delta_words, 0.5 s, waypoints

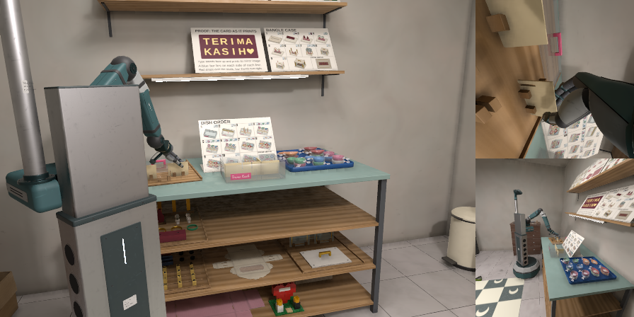R -305 397 1690, 61 74 30, -36 -8 93, 25, tips 16 26 124, 21 67 126, 4 67 125. Base. Camera 466, -1 22 98, 100 3 0

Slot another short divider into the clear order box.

R right 0 tipaway 0 close 11t500506500i500493500m500494500
